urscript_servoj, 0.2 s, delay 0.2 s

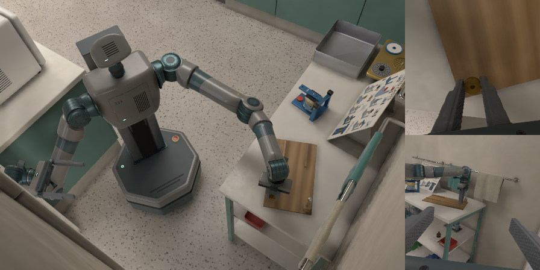R joints 13 39 54 134 -61 88 -12, 392 -352 297, 56 82 -8, 83 -56 3, 128. L joints 81 30 -65 54 -108 101 151, 780 337 50, 1 0 -100, 77 64 1, 26. Torso joints 583. Base. Camera 1214 -121 1551, -49 20 -85, 49 87 -8
servoj([0.2202, 0.6815, 0.9470, 2.3422, -1.0726, 1.5407, -0.2156]) # right
rq_move(0) # right
servoj([1.4172, 0.5232, -1.1390, 0.9505, -1.8931, 1.7645, 2.6346]) # left
rq_move(203) # left
set_torso([0.583])
set_base([0.000, 0.000, 0.0000])

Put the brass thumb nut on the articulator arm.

servoj([1.4542, 0.6571, -1.1138, 0.9023, -1.8712, 1.7819, 2.5453]) # left
rq_move(255) # left
set_base([0.000, 0.000, -0.0002])
